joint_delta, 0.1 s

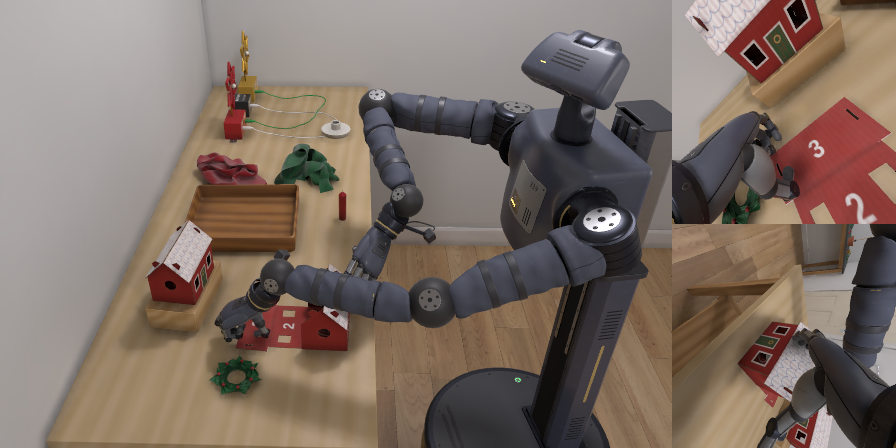R joints 92 29 -108 123 34 -63 20, 496 -26 97, 62 -30 -73, 25 95 -17, 96, tips 15 -36 106, 21 129 107, 4 131 108, -13 130 105, -31 124 85. L joints 66 0 -53 36 40 -57 13, 739 30 7, -6 2 -100, -95 30 6, 27, tips 17 -17 106, 17 -76 108, 6 -44 75, -10 -40 66, -21 -39 60. Torso joints 644. Base. Camera 679 1046 1022, -12 -81 -58, -99 15 -1

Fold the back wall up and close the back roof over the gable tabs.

R500499500499500499500500t500500500i500500500r500500500l499501499 L497496500488499501498499t500500500i500500500m500500500r500500500l500500500 B500500500
